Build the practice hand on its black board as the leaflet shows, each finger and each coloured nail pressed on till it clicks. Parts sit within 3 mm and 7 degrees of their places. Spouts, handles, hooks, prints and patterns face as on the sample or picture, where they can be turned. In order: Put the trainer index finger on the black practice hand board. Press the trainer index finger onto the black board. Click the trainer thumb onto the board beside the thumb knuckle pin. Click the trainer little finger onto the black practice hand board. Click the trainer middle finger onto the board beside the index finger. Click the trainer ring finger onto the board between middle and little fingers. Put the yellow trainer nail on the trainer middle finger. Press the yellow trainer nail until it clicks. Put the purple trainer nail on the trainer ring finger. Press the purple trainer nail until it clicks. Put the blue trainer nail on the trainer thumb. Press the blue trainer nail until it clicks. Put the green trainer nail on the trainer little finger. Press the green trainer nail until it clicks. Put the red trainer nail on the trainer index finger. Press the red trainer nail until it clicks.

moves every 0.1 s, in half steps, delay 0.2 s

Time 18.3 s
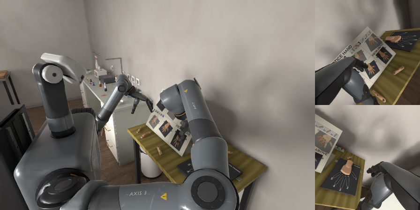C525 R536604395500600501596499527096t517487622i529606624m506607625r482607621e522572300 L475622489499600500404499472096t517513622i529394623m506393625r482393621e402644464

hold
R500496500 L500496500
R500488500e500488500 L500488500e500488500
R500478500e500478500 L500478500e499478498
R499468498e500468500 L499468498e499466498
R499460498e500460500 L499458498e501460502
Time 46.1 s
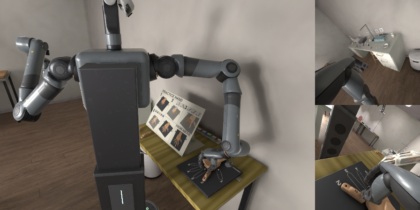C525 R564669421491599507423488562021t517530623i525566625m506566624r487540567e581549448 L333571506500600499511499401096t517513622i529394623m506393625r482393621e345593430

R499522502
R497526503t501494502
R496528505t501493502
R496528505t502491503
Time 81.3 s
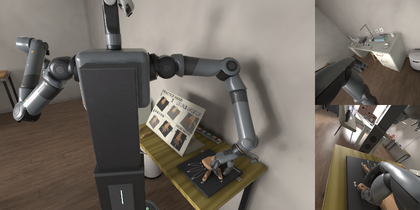C525 R581669413498600500401498510023t517528623i525567624m506567624r487540565e581546450 L333571506500600499511499401096t517513622i529394623m506393625r482393621e345593430

R488494528502498523500t500499500
R488502528502498521500
R490506520502498515500
R494506513502500509500
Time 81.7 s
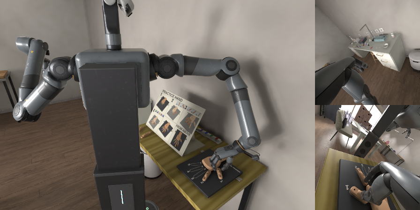C525 R579666418483599502402483508025t517526623i525567625m506567624r487540566e581549451 L333571506500600499511499401096t517513622i529394623m506393625r482393621e345593430

R498504506501500504500
R499500502
hold
R500500500
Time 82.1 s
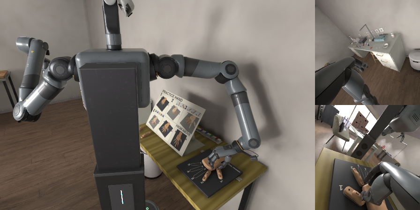C525 R578667421477597502403477508025t517526623i525567625m506567624r487540567e581551451 L333571506500600499511499401096t517513622i529394623m506393625r482393621e345593430

R500502500
R500506500
R500510500
R501512498
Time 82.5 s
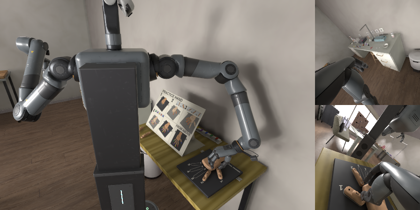C525 R578668421477597502403477508025t517526623i525567625m506567624r487540567e581551451 L333571506500600499511499401096t517513622i529394623m506393625r482393621e345593430

R500514500
R498518499
R498522501t501497501
R498526501t501495502
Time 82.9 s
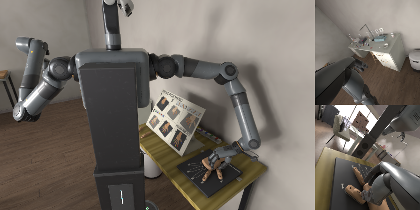C525 R578669421478598502403478508022t516529622i525567625m506567624r487540567e580552450 L333571506501600499511499401096t517513622i529394623m506393625r482393621e345593430

R496528501t501493502
Rt502491503
Rt502488503
Rt502487504
Rt502485504
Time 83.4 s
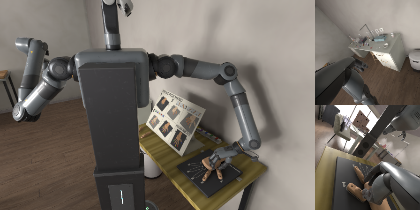C525 R579669421479598502402479508019t516532622i525567625m506567624r487540567e580553450 L332572506501600499511499401096t517513622i529394623m506393625r482393621e345593429

R491526502t503484504
R491528502t503483504
R493530502t503482504
R493532502t503481504
Rt503480503
R494532500t503479503
Rt503478503
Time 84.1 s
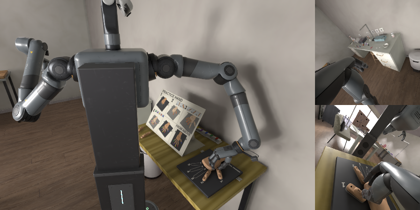C525 R579669421480598502402480508020t516531623i525567625m506567624r487540567e580553450 L332572506501600499511499401096t517513622i529394623m506393625r482393621e345593430

Rt503478503
Rt504477503
Rt504473502i500503500m500503501
R496526499t504472501i500504500m500504500
R496516499t504471501m500503500
R501498498t504472501
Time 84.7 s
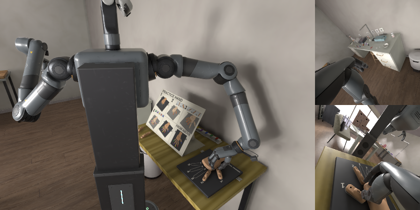C525 R578669421480598502402480508024t517528623i525569625m506569625r487540567e580552450 L332572506501600499511499401096t517513622i529394623m506393625r482393621e345593430

R500478500t500491500
R499460502499506502500t497514499
R495460509500514500500t497519499
R498464522501520498500t498515499
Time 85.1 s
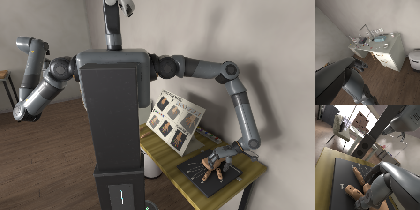C525 R578666421478597502403477508051t520504625i526571625m506571624r487540567e581548450 L334571506500600499511499401096t517513622i529394623m506393625r482393621e345593430

R504468537499526496500
R508472554497532495500
R508476567498534493500
R509478577498534491500t500501500
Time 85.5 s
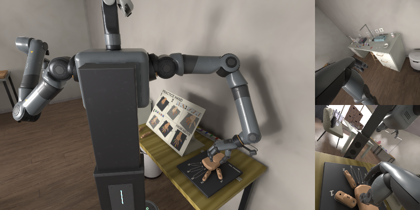C525 R578658427481598505405480525033t517521624i526571625m506571624r487540567e581539451 L333571506500600499511499401096t517513622i529394623m506393625r482393621e345593430

R508480583496534491500
R506482587496534493500
R510484590496534493500
R512486595494534492500
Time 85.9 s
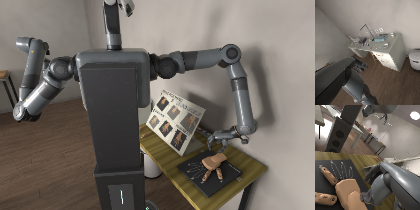C525 R580653444488599506414487549033t517522624i526571625m506571624r487540567e579528453 L333571506500600499511499401096t517513622i529394623m506393625r482393621e345593430

R512488597494534492500
R509488598496534493500
R509486598495532495500
R510484596495530496500
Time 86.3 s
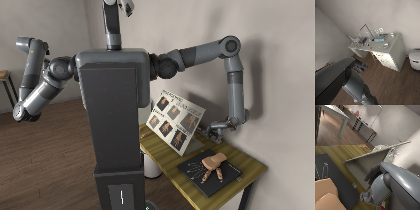C525 R583650465496600504429494570033t517522624i526571625m506571624r487540567e577520453 L333571506500600499511499401096t517513622i529394623m506393625r482393621e345593430

R512484591495528496500
R511486578497524497500
R508488560499518498500
R506490539501512498500
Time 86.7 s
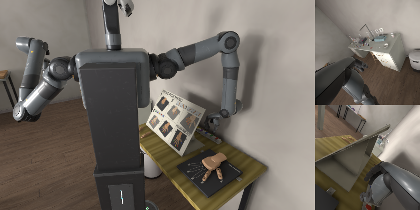C525 R585647485499600501446499584033t517522624i526571625m506571624r487540567e576516453 L333571506500600499511499401096t517513622i529394623m506393625r482393621e345593430

R502494523501506498500
R501498511
hold
hold
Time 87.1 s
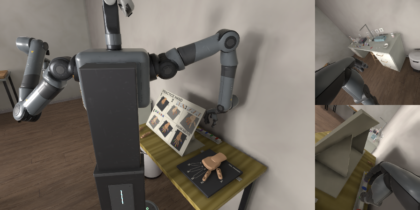C525 R586645493500600500453500588033t517522624i526571625m506571624r487540567e575515453 L333571506500600499511499401096t517513622i529394623m506393625r482393621e345593430

hold
R496496505i500499500
R494490515
R487482532500502500500
R481476546e496488491
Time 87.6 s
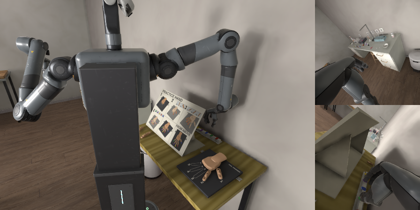C525 R586644494500600500453500588032t517522624i526571625m506571624r487540567e575515453 L333571506500600499511499401096t517513622i529394623m506393625r482393621e345593430

R476470564e496490491
R469466579
R465466586
R465464592
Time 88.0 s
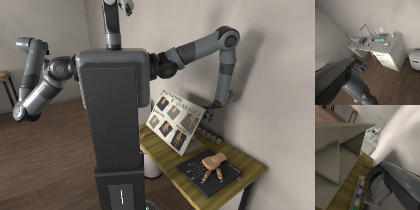C525 R582639506500600500454500589032t517522624i526570625m506571624r487540567e574512451 L333571506500600499511499401096t517513622i529394623m506393625r482393621e345593429

R467468593500502500500
R470476591
R472490584
R473506573
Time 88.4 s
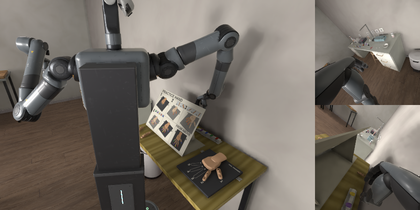C525 R574631526500600500455500589032t517522624i526570625m506571624r487540567e575514454 L333571506500600499511499401096t517513622i529394623m506393625r482393621e345593430

R475524566
R477538558
R479546546
R481544536
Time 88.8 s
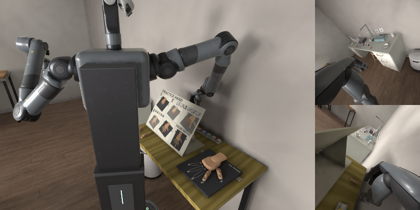C525 R568634541500600500455500589032t517522624i526570625m506571624r487540567e578525460 L333571506500600499511499401096t517513622i529394623m506393625r482393621e345593430

R487534523
R493522510
R497510503
hold
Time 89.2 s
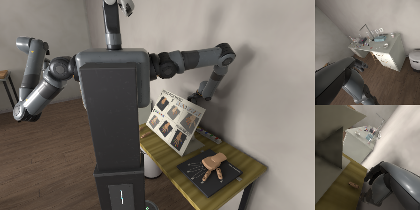C525 R565643548500600500455500589032t517522624i526570625m506571624r487540567e579534464 L333571506500600499511499401096t517513622i529394623m506393625r482393621e345593430

hold
R496500505i500501500
R490504512
R484512518
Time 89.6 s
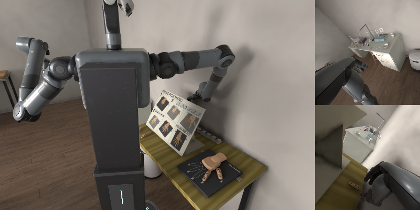C525 R565644548500600500455500589032t517522624i526570625m506571624r487540567e579535464 L333571506500600499511499401096t517513622i529394623m506393625r482393621e345593430

R483520524
R480534527
R480550527
R481568524
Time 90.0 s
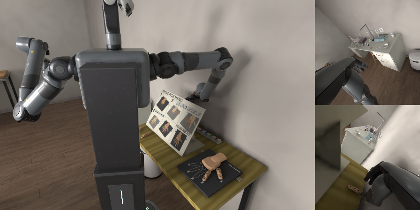C525 R561648553500600500455500589032t517522624i526571625m506571624r487540567e578540469 L333571506500600499511499401096t517513622i529394623m506393625r482393621e345593430

R484578518
R490578512
R496570507500502500500
R497556503
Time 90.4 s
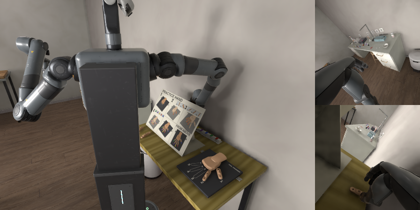C525 R557664558500600500455500589032t517522624i526571625m506571624r487540567e575555474 L333571506500600499511499401096t517513622i529394623m506393625r482393621e345593430

R498544499
R500530500
R500518500
hold
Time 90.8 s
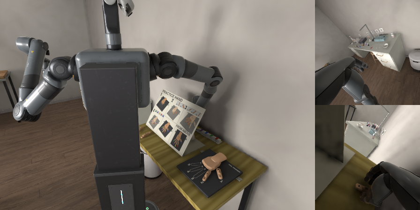C525 R557674558500600500455500590032t517522624i526571625m506571624r487540567e573564475 L333571506500600499511499401096t517513622i529394623m506393625r482393621e345593430

hold
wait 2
R500502500
R500506500
R500508500
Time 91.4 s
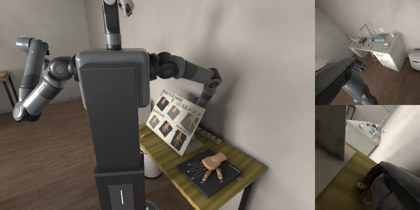C525 R557675558500600500456500590032t517522624i526571625m506571624r487540567e572565475 L333571506500600499511499401096t517513622i529394623m506393625r482393621e345593430

R500500500
hold
hold
hold
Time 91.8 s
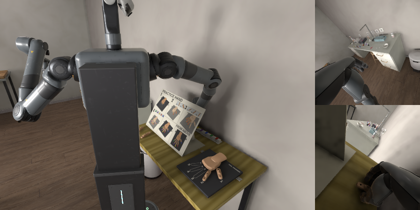C525 R557676558500600500456500590032t517522624i526571625m506571624r487540567e572565475 L333571506500600499511499401096t517513622i529394623m506393625r482393621e345593430

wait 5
R500498500
Rt499500500
hold
hold
Rt500506500i500495500m500496500
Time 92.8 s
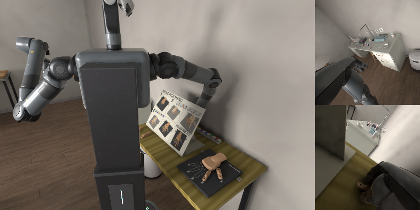C525 R557676558500600500456500590032t516522624i526571625m506571624r487540567e572565475 L333571506500600499511499401096t517513622i529394623m506393625r482393621e345593430

hold
Ri500495500m500496500
Rt500505500i500495500m500496500
Rt500504500i500495500m500496500
Rt500504500i500495500m500496500
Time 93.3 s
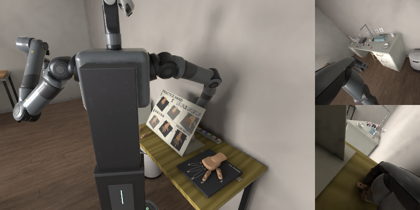C525 R557676558500600500456500590022t516528624i525566625m506567624r487540567e572565475 L333571506500600499511499401096t517513622i529394623m506393625r482393621e345593430

Rt500505500i500495500m500495500
Rt500505500i500495500
Rt501500500i499495500m500501500
Rt501507498i500497499m500498499
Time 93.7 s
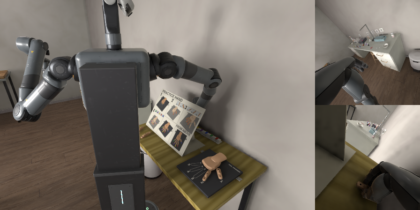C525 R557676558500600500456500590013t517532624i525560625m506562625r487540567e572565475 L333571506500600499511499401096t517513622i529394623m506393625r482393621e345593430

Rt502519493i499492496m500492496r500500498
Rt504530487i499487494m500486494r500500497
R500496500t504532485i499484493m500485493
R500488500t504530486r500500497
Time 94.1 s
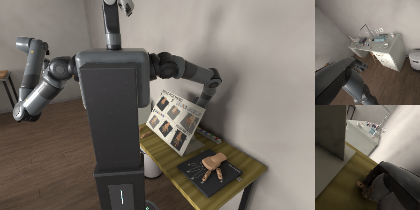C525 R557676558500600500456500590010t517534623i525559624m506561624r487540566e572565475 L333571506500600499511499401096t517513622i529394623m506393625r482393621e345593430

R501470498t504529487r500500497
R501452496
R504432493r500500497
R508416486
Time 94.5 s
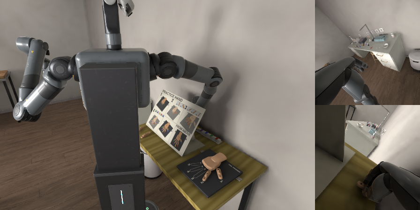C525 R557671558500600500456500590009t516535623i525559624m506561624r487540562e574560474 L333571506500600499511499401096t517513622i529394623m506393625r482393621e345593430

R513406477
R517404469r500501497
R524408459
R529412450499502502500
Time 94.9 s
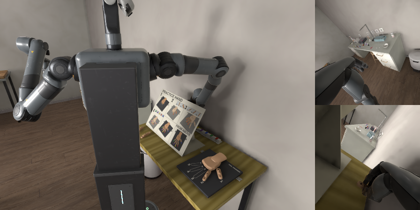C525 R559652554500600500456500590009t516535623i525559624m506561624r487541559e578541469 L333571506500600499511499401096t517513622i529394623m506393625r482393621e345593430

R532422440
R535432429500502500500r500501499
R536446419500502500500
R536462410500504500500
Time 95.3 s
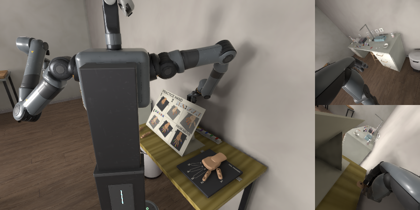C525 R566634542500600500456500590009t516535623i525559624m506561624r487542557e577521458 L333571506500600499511499401096t517513622i529394623m506393625r482393621e345593430

R535476406500504500500
R532488401498504499500
R529500398498506501500e481466463
R523508398499506502500
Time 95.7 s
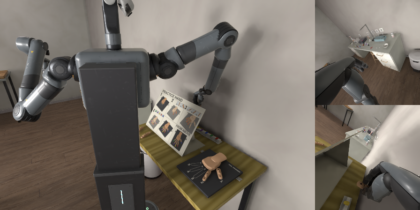C525 R573626523500600501459499591009t516535623i525559624m506561624r486542556e571506451 L333571506500600499511499401096t517513622i529394623m506393625r482393621e345593430

R516516399500506500500
R513524398498506499500
R508530400498506499500
R503534401498506499500
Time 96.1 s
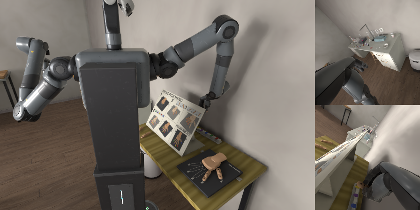C525 R578629500500600501463499593009t516535623i525559624m506561624r486542556e568502444 L333571506500600499511499401096t517513622i529394623m506393625r482393621e345593430

R497536401500506500500
R492540402500508500500
R488544405498508499500
R483546406498508499500
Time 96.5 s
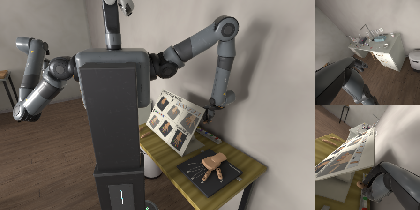C525 R578636479500600501468499595009t516535623i525559624m506561624r486542556e570504444 L333571506500600499511499401096t517513622i529394623m506393625r482393621e345593430

R478546409498508499500
R473548413498508499500e528556535
R466552415499510502500e531572538
R459554418499512502500
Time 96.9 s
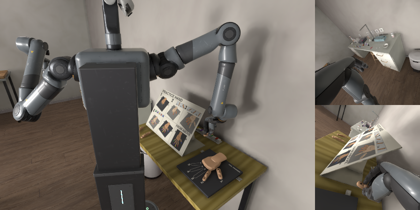C525 R574646458500600501474499596009t516535623i525559624m506561624r486542556e575514449 L333571506500600499511499401096t517513622i529394623m506393625r482393621e345593430

R454554427498512499500
R448554433498510499500e517592505
R447550445498510499500
R451542461498512499500
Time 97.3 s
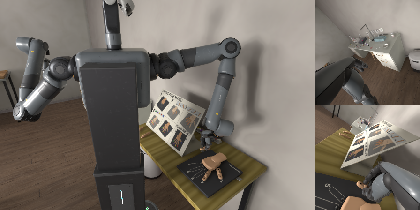C525 R565659441499600501482499598009t516535623i525559624m506561624r486542556e580533453 L333571506500600499511499401096t517513622i529394623m506393625r482393621e345593430

R460532480500508500500
R474520490500504500500
R486510498
R494504500498502499500
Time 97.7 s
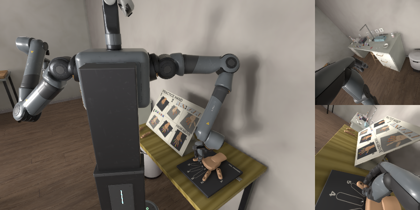C525 R555667434499600501489499599009t516535623i525559624m506561624r486542556e581546453 L333571506500600499511499401096t517513622i529394623m506393625r482393621e345593430

hold
hold
R501502502500504500500
R503504503500508500500
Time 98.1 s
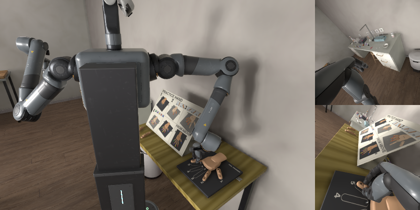C525 R554668434500600500490500599009t516535623i525559624m506561624r486542556e581546453 L333571506500600499511499401096t517513622i529394623m506393625r482393621e345593430

R503504503500510500500
R503506503500508500500
R501506502500506500500
R501506502
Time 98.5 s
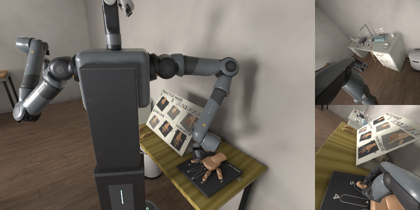C525 R555669434500600500496500600009t516535623i525559624m506561624r486542556e581547453 L333571506500600499511499401096t517513622i529394623m506393625r482393621e345593430

hold
hold
hold
R500500500
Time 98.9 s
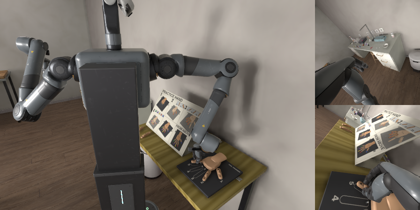C525 R555670435500600500498500600009t516535623i525559624m506561624r486542556e581548453 L333571506500600499511499401096t517513622i529394623m506393625r482393621e345593430

R500504500
R500506500
R500508500
R500508500
R499508498
R500508500
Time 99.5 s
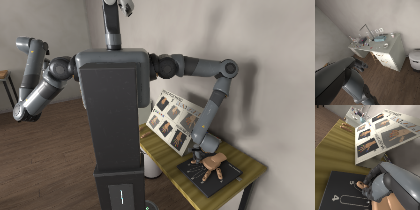C525 R555671435500600500497500600009t516535623i525559624m506561624r486542556e581550453 L333571506500600499511499401096t517513622i529394623m506393625r482393621e345593430

R500504500
hold
hold
R500502500
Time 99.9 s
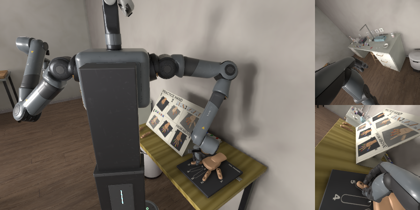C525 R555672435500600500497500600009t516535623i525559624m506561624r486542556e580551453 L333571506500600499511499401096t517513622i529394623m506393625r482393621e345593430

R500506500
R500508500
R500508500
R500506500
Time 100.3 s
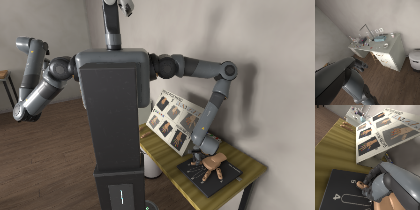C525 R555673435500600500497500600009t516535623i525559624m506561624r486542556e580552453 L333571506500600499511499401096t517513622i529394623m506393625r482393621e345593430

R500500500
hold
hold
hold
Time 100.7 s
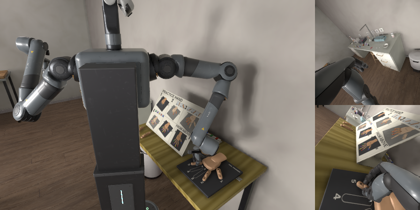C525 R555674435500600500498500600009t516535623i525559624m506561624r486542556e580552453 L333571506500600499511499401096t517513622i529394623m506393625r482393621e345593430

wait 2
Rt503522491i499487495m500489495
Rt501508498i500496499m500496499
Rt500499500i500501500m500501500
Rt500499500i500501500
Rt500499500i500502500m500502500
Rt500498500i500502500m500502500
Rt500497500i500504500m500504500
Ri500503500m500503500
Rt500497500m500501500r500499503
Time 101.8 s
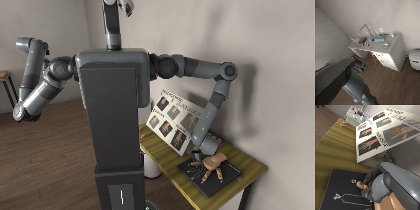C525 R555674435500600500497500600016t516531623i525563625m506564624r486542556e580552453 L333571506500600499511499401096t517513622i529394623m506393625r482393621e345593430

Rm500499500r500498506
Rr500498508
R500498500
R500496500r500500504
